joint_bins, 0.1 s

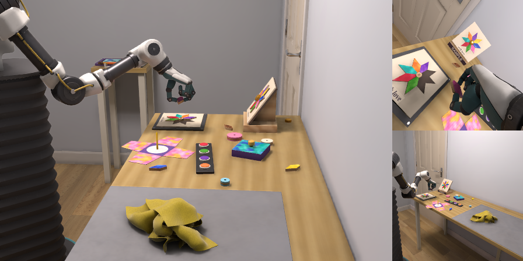R joints 27 6 87 -12 -80 19, 564 -329 105, -4 -8 -100, 92 -40 0, 12, tips 17 26 106, 18 62 108, 6 44 66, -10 41 58, -22 41 53. Torso joints 388. Base. Camera -302 -1683 568, 53 78 -33, 82 -57 -1

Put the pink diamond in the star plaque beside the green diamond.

130 118 114 111 134 148 26 128 128 128 128 128 128 128 128 129 128 128 128 128 128 128 128 128 128 128
